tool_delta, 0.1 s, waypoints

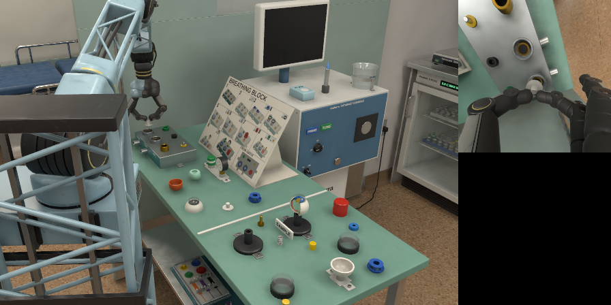R -322 680 1656, 1 100 0, -99 1 -10, 4, tips 0 -16 158, 30 94 177, 0 12 160, -30 94 177. Base. Camera 790, 0 45 89, 100 0 0

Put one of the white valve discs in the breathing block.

R494506515499500501496t500508496i500500500m500488493r500500500 B500500500
